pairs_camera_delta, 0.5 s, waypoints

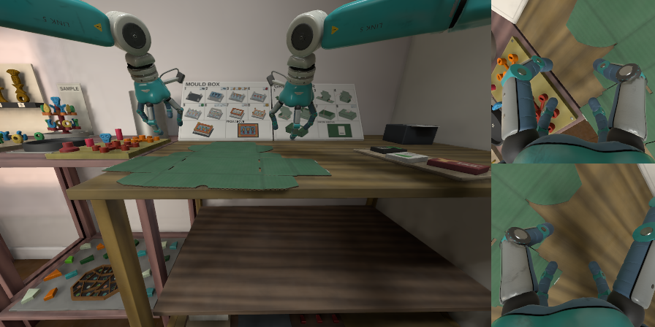R 132 -110 479, 3 69 72, 100 1 -6, 72, tips 0 -42 123, 103 0 102, 0 44 123, -44 0 123. L -244 -124 496, 0 67 74, 100 0 0, 72, tips 0 43 123, 43 0 123, 0 -43 123, -43 0 123. Base. Head 0 17. Camera 125, 0 -95 -30

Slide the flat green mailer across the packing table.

R: position x=-1 y=+15 z=+12 rotation rx=+0.0 ry=+0.0 rz=+0.0 grip=-5 thumb thumb_x=+0 thumb_y=+2 thumb_z=+0 index index_x=-10 index_y=+0 index_z=+8 middle middle_x=+0 middle_y=-3 middle_z=+0 ring ring_x=+3 ring_y=+0 ring_z=+0 | L: position x=+1 y=+15 z=+12 rotation rx=+0.2 ry=+0.0 rz=+0.0 grip=-5 thumb thumb_x=+0 thumb_y=-2 thumb_z=+0 index index_x=-2 index_y=+0 index_z=+0 middle middle_x=+0 middle_y=+2 middle_z=+0 ring ring_x=+2 ring_y=+0 ring_z=+0 | base forward=+0 left=+0 turn_left=+0.0
